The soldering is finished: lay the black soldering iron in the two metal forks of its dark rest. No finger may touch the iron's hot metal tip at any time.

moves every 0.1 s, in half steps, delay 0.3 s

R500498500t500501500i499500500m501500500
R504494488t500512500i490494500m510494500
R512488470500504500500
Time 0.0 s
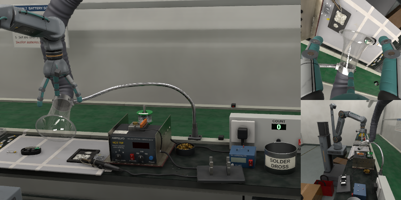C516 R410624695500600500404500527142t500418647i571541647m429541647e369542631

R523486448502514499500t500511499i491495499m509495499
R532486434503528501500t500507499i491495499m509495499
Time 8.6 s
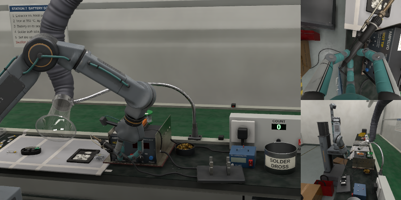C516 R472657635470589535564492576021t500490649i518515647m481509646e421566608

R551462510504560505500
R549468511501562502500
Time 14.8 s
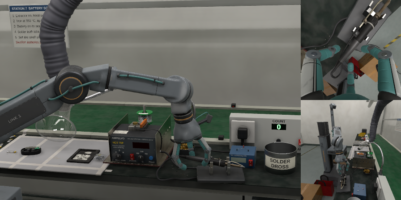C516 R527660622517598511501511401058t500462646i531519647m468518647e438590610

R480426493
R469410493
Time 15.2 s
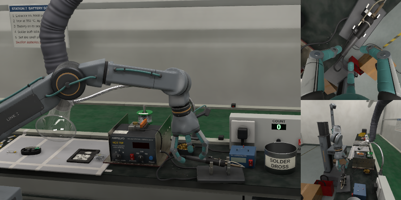C516 R526655622517598511501511401053t500466647i529518647m470517647e436586609

R450404498
R454414499
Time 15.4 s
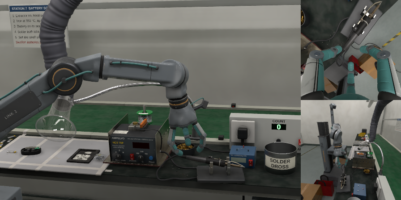C516 R523646621518598511501511401053t500466647i529518647m470517647e434583609

R461428498
R474452500
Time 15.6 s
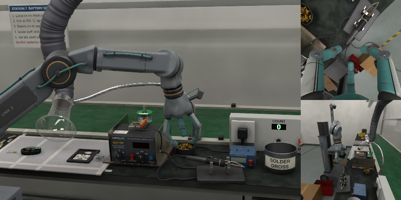C516 R519638621518598511501511401053t500466647i529518647m470517647e431577609

hold
R494490500
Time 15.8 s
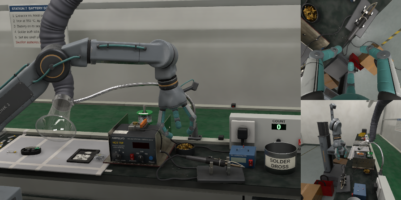C516 R516631620518598511501511401053t500466647i529518647m470517647e427572609

hold
hold
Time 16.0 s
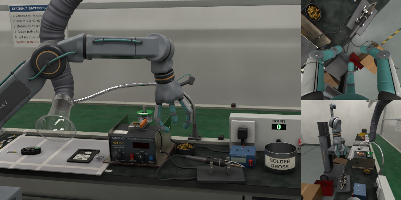C516 R514628620518598511501511401053t500466647i529518647m470517647e424570608

R498498501
hold
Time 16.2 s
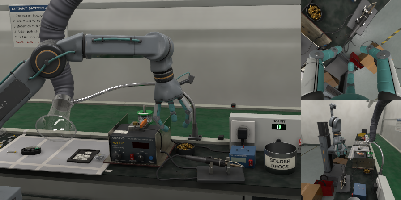C516 R513627620518598511501511401053t500466647i529518647m470517647e424569608

hold
hold
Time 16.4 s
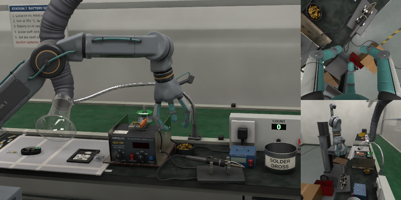C516 R513627620517598511501511401053t500466647i529518647m470517647e424569608

hold
hold
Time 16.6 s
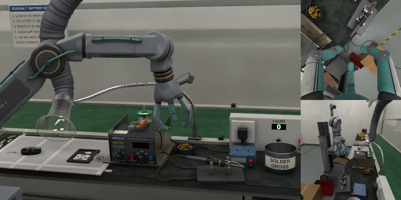C516 R513627620517598511501511401053t500466647i529518647m470517647e424569608

hold
hold
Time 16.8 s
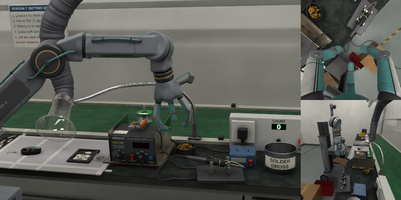C516 R513627620517598511501511401053t500466647i529518647m470517647e424569608

hold
hold
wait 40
done
